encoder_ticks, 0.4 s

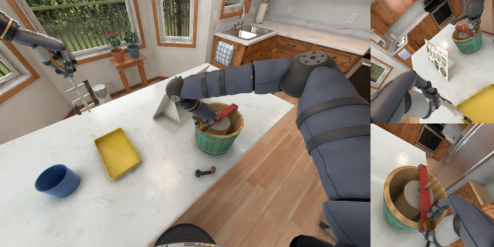R joints 102 11 -111 90 88 -105 157, 521 -92 223, 1 0 -100, 14 -99 0, 23, tips 15 27 124, 24 63 125, 6 66 125, -10 43 56, -22 42 51. L joints 97 57 -68 64 107 -90 -41, 595 392 427, 0 0 -100, -60 80 0, 0, tips 19 -38 124, 25 -52 126, 6 -54 125, -10 -43 56, -22 -42 51. Torso joints 873. Base. Head -2 48. Camera 130 -2 663, 67 -3 -74, -4 -100 0
3206,2176,781,3071,3044,850,3834,23,15,27,124,24,63,125,6,66,125,-10,43,56,-22,42,51,3157,2693,1270,2771,3266,1028,1581,0,19,-38,124,25,-52,126,6,-54,125,-10,-43,56,-22,-42,51,873,0,0,2048,2024,2594

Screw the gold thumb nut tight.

3216,2194,776,3117,3005,873,3781,26,15,25,124,24,66,125,6,68,125,-11,43,55,-21,41,52,3157,2694,1270,2775,3266,1028,1583,0,15,-49,120,23,-46,124,5,-45,120,-11,-42,56,-22,-42,50,873,0,0,2048,2024,2594
